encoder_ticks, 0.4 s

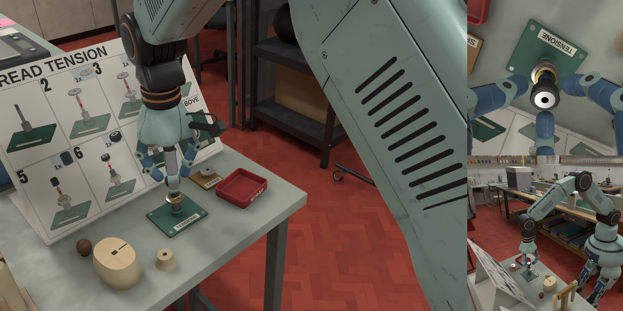R joints -2 37 83 0 52 -101, 567 19 95, 1 0 -100, -22 97 0, 34, tips 0 -25 147, 22 12 146, -22 13 147. Torso joints 286. Base. Camera 35 195 527, 71 -40 -58, -50 -87 -1
2026,2469,2990,2043,2643,902,34,0,-25,147,22,12,146,-22,13,147,286,0,0,2048

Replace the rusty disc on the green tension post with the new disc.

2025,2471,2985,2040,2651,1492,35,0,-25,146,22,12,146,-22,13,147,286,0,0,2048
